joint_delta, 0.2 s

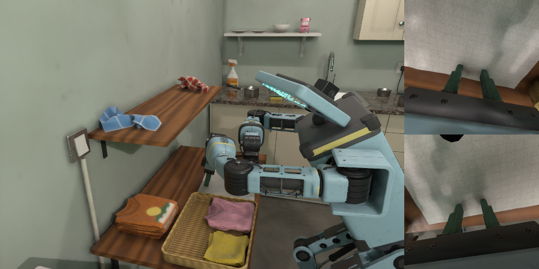R joints 120 20 -90 116 87 -90 92, 397 -29 813, -1 0 -100, 7 -100 0, 36. L joints 119 6 -89 77 75 -86 -105, 588 -20 816, 21 0 -98, -6 100 -1, 36. Torso joints 309. Base. Camera 321 1062 1491, 24 -90 -37, -97 -26 -1

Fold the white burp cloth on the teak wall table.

R496500497498496502498500 L498500499497499502498500 B500500500
